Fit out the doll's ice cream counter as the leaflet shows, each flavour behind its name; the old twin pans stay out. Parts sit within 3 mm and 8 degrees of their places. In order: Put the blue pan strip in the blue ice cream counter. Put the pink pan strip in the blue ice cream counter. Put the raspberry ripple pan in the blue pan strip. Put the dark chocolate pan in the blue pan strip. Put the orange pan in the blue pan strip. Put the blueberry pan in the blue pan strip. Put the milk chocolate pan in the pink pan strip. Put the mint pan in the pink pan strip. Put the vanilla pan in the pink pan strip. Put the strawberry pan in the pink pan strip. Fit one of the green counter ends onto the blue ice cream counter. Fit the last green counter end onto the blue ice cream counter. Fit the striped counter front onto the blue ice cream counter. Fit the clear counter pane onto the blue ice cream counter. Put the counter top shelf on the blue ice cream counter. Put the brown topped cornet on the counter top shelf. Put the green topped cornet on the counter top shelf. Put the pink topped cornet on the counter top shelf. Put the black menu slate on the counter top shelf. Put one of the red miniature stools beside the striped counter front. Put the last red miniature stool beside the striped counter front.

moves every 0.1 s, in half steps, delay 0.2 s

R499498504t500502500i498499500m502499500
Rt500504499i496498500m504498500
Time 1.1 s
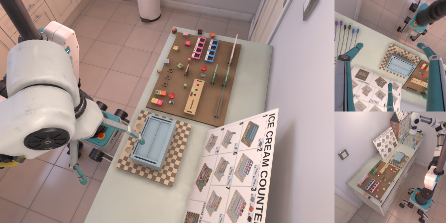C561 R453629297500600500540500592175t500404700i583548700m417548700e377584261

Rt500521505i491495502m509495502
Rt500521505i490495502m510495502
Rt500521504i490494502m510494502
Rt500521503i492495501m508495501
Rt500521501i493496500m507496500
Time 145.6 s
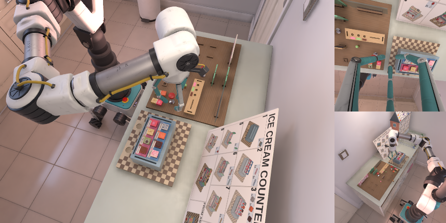C561 R502653348498600497430497428036t500476700i521512700m479512700e423601320

R582496569501558496500
R582498569501558496500
R584500569501558496500
R584502571500558498500
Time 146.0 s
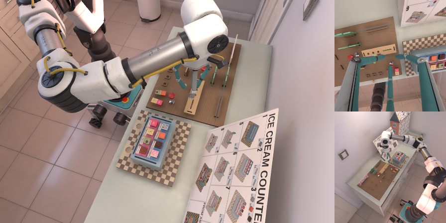C561 R516652358498600498412498453036t500476700i521512700m479512700e435600326

R584504571500558498500
R584508571500556498500
R586512572501554496500
R587518574501552496500
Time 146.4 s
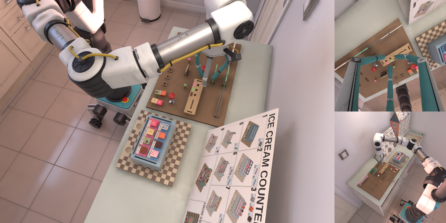C561 R533654372499600500400499491036t500476700i521512700m479512700e453600338

R587526574500548498500
R577538566500542498500
R563546554500534498500
R539546534499522498500
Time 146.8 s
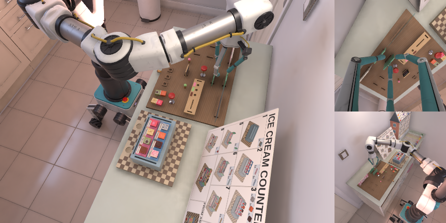C561 R547657383499600501402499518036t500476700i521512700m479512700e463600349

R519538517499512498500
R504522507
R500508502500502498500
hold
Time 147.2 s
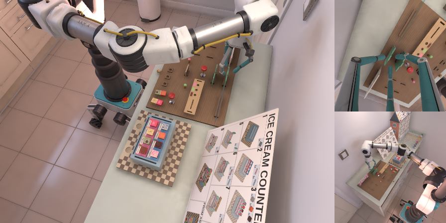C561 R554665388500600500405500531036t500476700i521512700m479512700e470603358

hold
hold
R497508503t500505500i495497500m505497500
R498520501t500508498i490494497m510494497
R498532501t500502500i498499500m502499500
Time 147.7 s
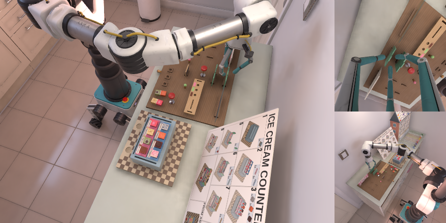C561 R554666388500600501405500531036t500476700i521512700m479512700e470604357

R500534502t500503499i496497499m504498499
R499530504t500511497i487493496m512493496
R499522504t500502499i497498499m503498499
Rt500496502i505503502m495503502
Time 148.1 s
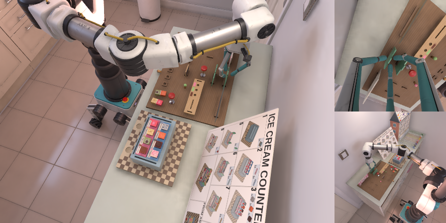C561 R554671388500600501405500531024t500481699i516509699m484509699e470607357

Rt500492503i510506503
Ri505503502
R497498503t500499500
hold
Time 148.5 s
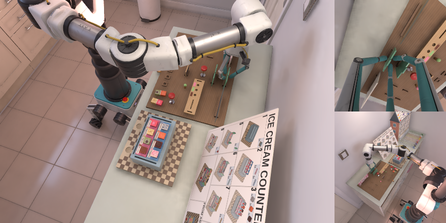C561 R554674388500600501405500531022t500482699i515509699m485509699e470608357

Rt500504500i497498500m502498500
Rt500505500i495497500m504497500
Rt500505500i495497500m504497500
Rt500505500i495497500m505498500
Rt500505500i495497500m505498500
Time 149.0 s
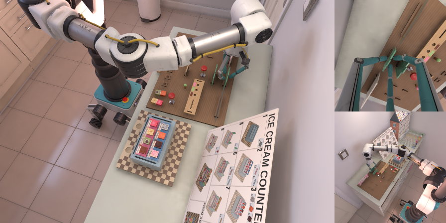C561 R554674388500600501405500531017t500485700i513507700m486507700e470608357

Rt500505500i495497500m505498500
Rt500505500i495497500m504497500
Rt500501500i499499500m504497500
Ri500499499m505497499
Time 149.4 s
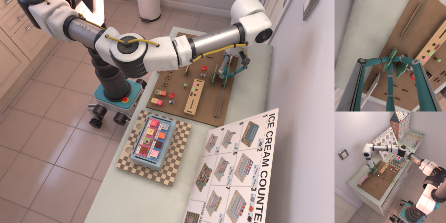C561 R554674388500600501405500531007t500490700i508505700m491505700e470608357

R500498502t500503499i497498499m502498499
Rt500508498i492495497m506496497
Rt500510497i489493496m508494496
Rm509494496
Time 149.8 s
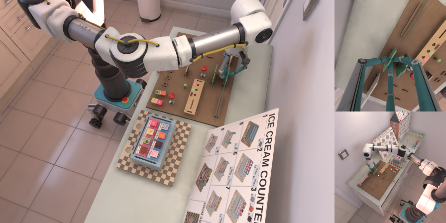C561 R554674388500600501405500531004t500490700i506504700m494504700e470608357

hold
Ri492493496
Rm508494496
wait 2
R497486503
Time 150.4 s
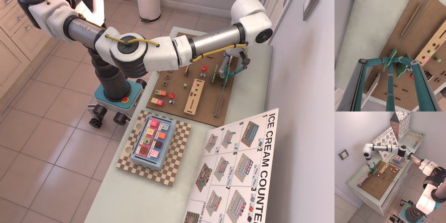C561 R554674388500600501405500531001t500491700i505504700m495504699e470608357

R497474503
R499454504
R498442501
R493430496500496500500
R483426484500492500500
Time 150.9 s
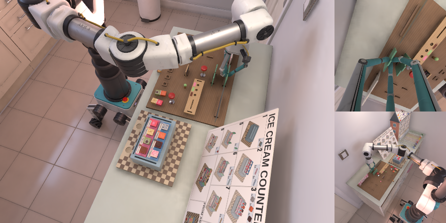C561 R554669388500600501405500531001t500491700i505504700m495504699e470605357

R462428460500482500500
R443436437500474500500
R425450418500466500500
R417460408500460500500
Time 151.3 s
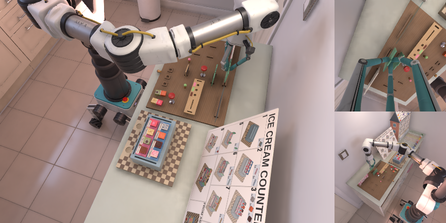C561 R551658385501600501404500527001t500491700i505504700m495504699e468601354

R416470406500456500500
R415476408500452502500
R417480410500450502500
R419484411500450500500
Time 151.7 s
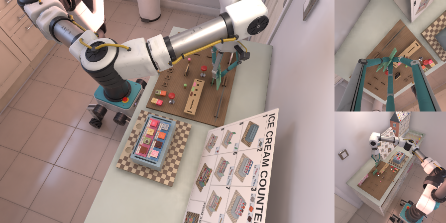C561 R538651369501600501400501504001t500491700i505504700m495504699e455598340

R419486411502450500500
R418488413502448500500
R418488413500448500500
R420488413500446500500
